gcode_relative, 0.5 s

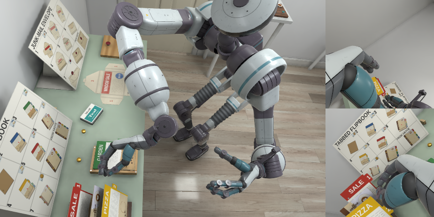R 829 248 967, 71 57 -41, 48 -82 -31, 7, tips 26 68 145, 30 98 155, 6 93 154. L 515 418 1033, 65 -76 8, -75 -65 -13, 119, tips 21 13 152, 30 -130 154, 6 -130 154. Base. Camera 928 509 1773, -41 -42 -81, -84 52 15

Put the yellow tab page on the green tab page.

T1 G91 G1 X17.6 Y35.5 Z-10.6 A0.2 B-0.6 C0.8 S6.5
